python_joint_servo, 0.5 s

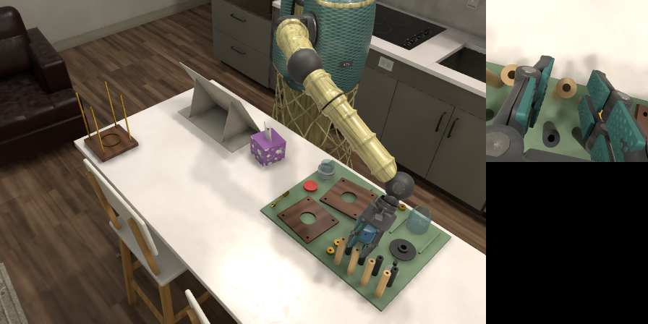R joints 107 17 40 63 91 68 -71, 1012 -296 151, 25 -52 -82, -90 -43 0, 40. Torso joints 764. Base. Camera 1699 -861 1250, -71 19 -67, 25 97 1
arm.servo_j([1.866, 0.303, 0.697, 1.104, 1.584, 1.192, -1.232])
arm.gripper.move(0.040)
torso.move(0.764)
base.move(0.000, 0.000, 0.000)

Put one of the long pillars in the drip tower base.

arm.servo_j([1.810, 0.299, 0.688, 1.065, 1.564, 1.152, -1.226])
